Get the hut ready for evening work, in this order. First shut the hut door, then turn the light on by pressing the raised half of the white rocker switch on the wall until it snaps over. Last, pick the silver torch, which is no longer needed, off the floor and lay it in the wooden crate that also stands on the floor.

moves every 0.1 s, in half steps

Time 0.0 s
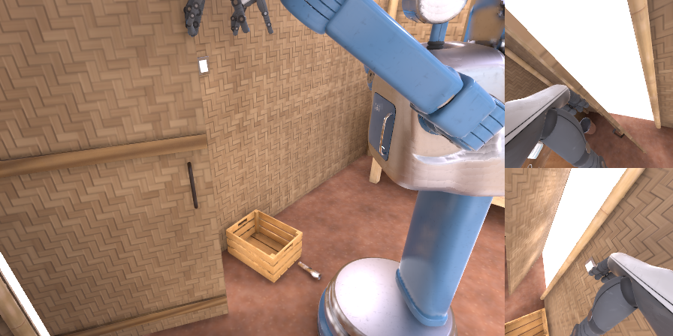C528 R502526633500600501400500502136t521485675i530648677m506649678r482650673l460647646e631512648 L474516511500600500600500499136t521515675i530352677m506351678r482350673l460353646e533496408

R503496497 L503498497
Rt500503501i500497501m500496500r500496500l500497501 L503504487500504502500t500497501i500503501m500504500r500504500l500503501
Rt500504501i500495501m500495500r500495500l500497502 L503514472503508505500t500496501i500505501m500505500r500505500l500503502
Rt500505501m500495500r500495500 L501528452507512511500t500495501m500505500r500505500
Rt500504501i500496500m500495500r500496500 L499542436510518514500t500495501i500504500m500504500r500504500
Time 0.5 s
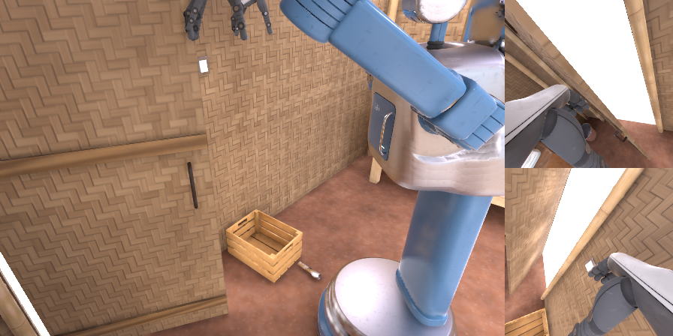C528 R502526633500600500400500502133t521489676i530643678m506644678r482644673l460644647e631512648 L473521505494600502599506491133t522510677i530357678m506356678r482355673l460356647e532500399

Rt500504501i500498500m500499500l500498501 L495554431510524516500t500495501i500502500m500501500r500503500l500503501
Rt500512502i500495501m500497500l500498501 L490562434511528518500t500489502i500506501m500503500
Rt500502500i500499500m500499500l501500500 L485568446513530518500t500498500i500501500m500501500l500499500
R502500500t500505501i500496501m500497500l500499501 L481572455513528518500t500495501i500503501m500503500l500500501
Rt500494498i500502499m500501500 L479574464513528518500t500506498i500497499m500501500
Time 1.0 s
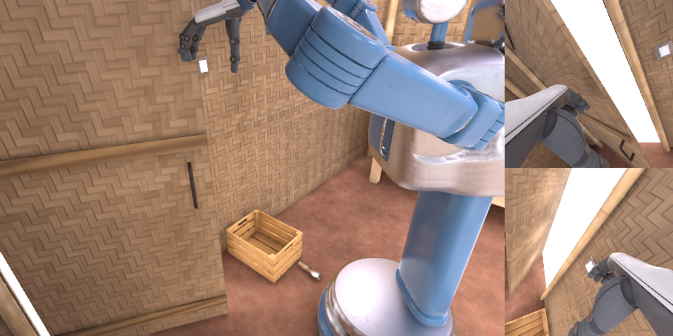C528 R502525633500600500400500502121t521497678i530638679m506640678r482642673l460642648e631512648 L468539491478596516591526467121t522503678i530361679m506359678r482358673l460357648e531520368

Rt500496499m500501500 L478576468513530518500t500505499m500499500
Rm500501500 L475576473513530519500m500499500
Ri500501500 L472578480513528519500t500502500l500498499
R503496497 L472578486513528519500
L471578491513528519500
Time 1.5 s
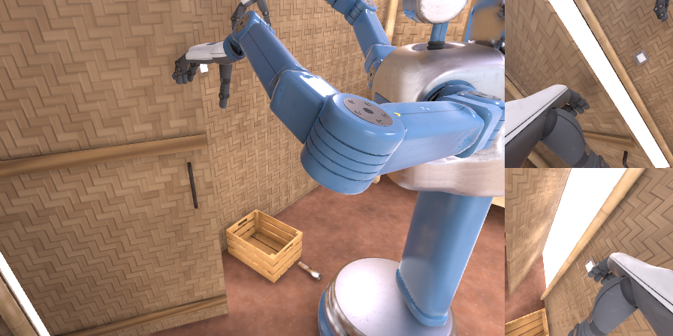C528 R502525633500600500400500502128t521492677i530641678m506641678r482642673l460641649e631512648 L460560487467589533572546448129t521509677i530359678m506359678r482358673l461359649e534546348

R501502498502502501500 L469578493513530519500e516582463
R497508495503504505500 L468580497513530519500
R490516492504508509500 L466574502513528518500
R484524492507510513500 L463566509513526518500
R480532493508512515500 L464546521512518514500
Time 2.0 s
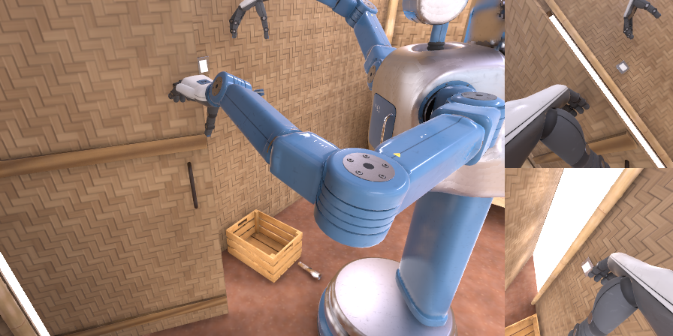C528 R499529632494600504400493507128t521492677i530641678m506641678r482642673l460641649e633515649 L452578489464579549548561437129t522509677i530359678m506359678r482358673l461359649e537564342

R476538494508516517500 L472522536508508506500
R476540494509516520500 L479506548503502503500
R476542494511516520500 L485498557500496502500
R476542494511516520500 L484498570500492500500
R473542492511516520500 L478498586500488500500
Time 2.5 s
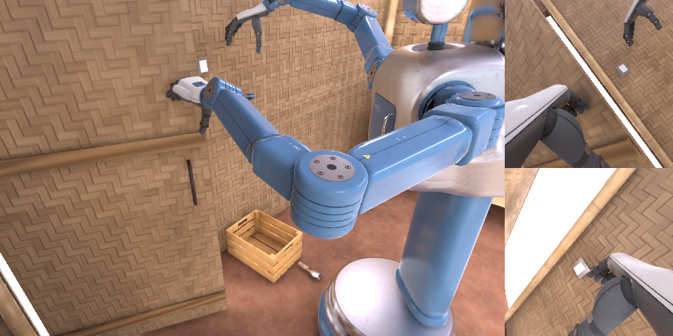C528 R490541632478596515405475521128t521492677i530641678m506641678r482642673l460641649e635521651 L446581503463577552545564438128t522509677i529360678m506359678r482358673l461359649e528570353

R473544492509516520500 L473498597500486502500
R474546494509516520500 L470498602500484502500
R474544494511516520500 L468498603500482502500
R475542490511516520500 L465496601500482502500i501499500
R474542488511516520500 L462496598500484502500
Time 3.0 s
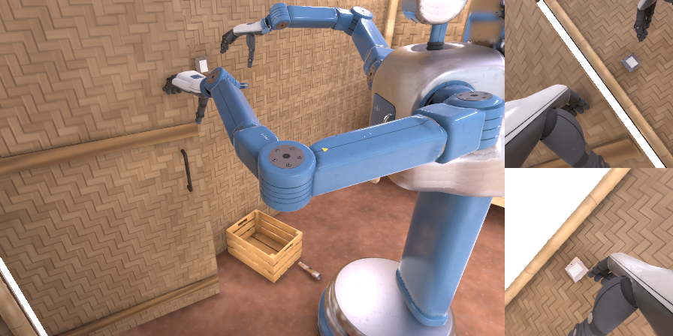C528 R481553632464589529416456532128t521492677i530641678m506641678r482642673l460641649e631523653 L436582530457577546554563445128t522509677i530359678m506359678r482358673l461359649e516578382

R474542488511516520500 L459496594501484504500i500499500
R472542488509516518500 L455494593501484504500i500499500
R473542490509516518500 L453494594501484504500
R473542490511516520500e432468482 L454494590501484504500
R472542486511516520500e422444468 L455496583501484504500
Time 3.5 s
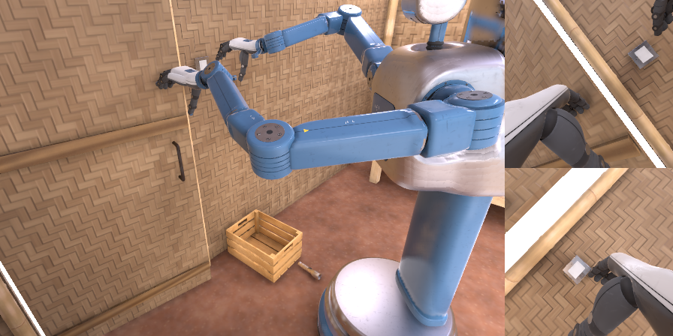C528 R472565630454578543432438539128t521492677i530641678m506641678r482642673l460641649e618520651 L423582556451577540561563452129t522509677i530358678m506359678r482358673l461359649e510577414

R471538482511516518500e411436456 L456496573501486504500
R471536482510514516500e405452456 L461496561501486504500i500501500e506476599
R469534485509514518500e399474459 L463496552503488503500i500501500e507454587
R470536487509516518500e393490460 L465492550503490503500e510444582
R468538487510516516500 L468494545500490502500e516446583
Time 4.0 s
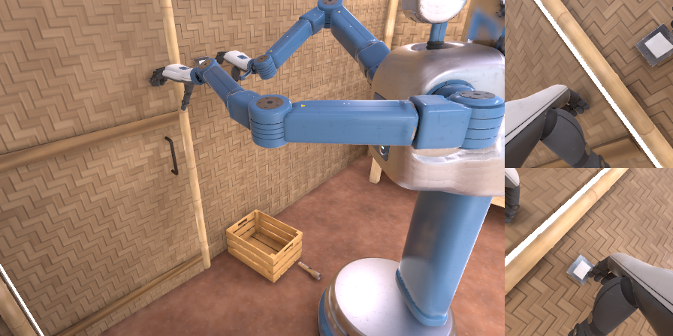C528 R462576627449563558452423542128t521492677i530641678m506641678r482642673l460641649e593509640 L410582574446577534565564459128t522509677i530360678m506359678r482358673l461359649e512568438

R466536486510516516500 L471494540500490502500i500499500e522456579
R468532485510514516500 L475492533500492502500e522466579
R470528489508512515500 L479492524500494502500e520476573
R476520494507510513500 L484492518501494504500e521492561
R481512498506508509500 L489492513501494504500e518498557
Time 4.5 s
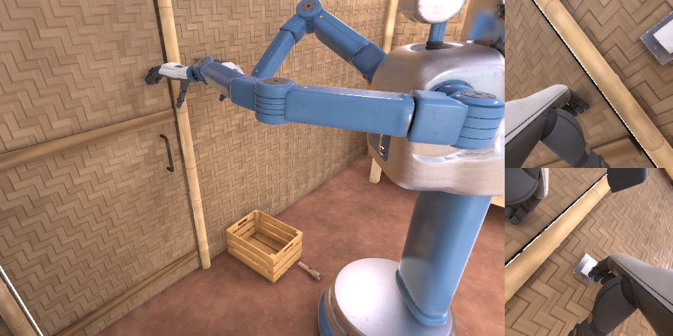C528 R454584625448552568467415541128t521492677i530641678m506641678r482642673l460641649e569512629 L404582582444577531567564462129t522509677i530359678m506359678r482358673l461359649e516559454

R487506499503504505500 L494494510e517506545
R496500499 Le510506533
L501496498
R503496497
hold
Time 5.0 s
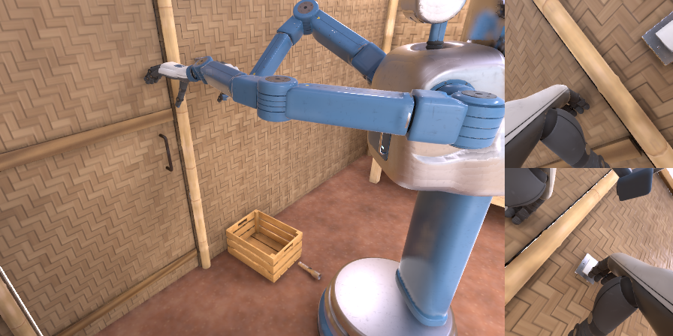C528 R451585625448550569470413540128t521492677i530641678m506641678r482642673l460641649e565514627 L402581584443577531567564463129t522509677i530359678m506359678r482358673l461359649e518558458

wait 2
R503494497 L505494495
L507494494
hold
R503496497
hold
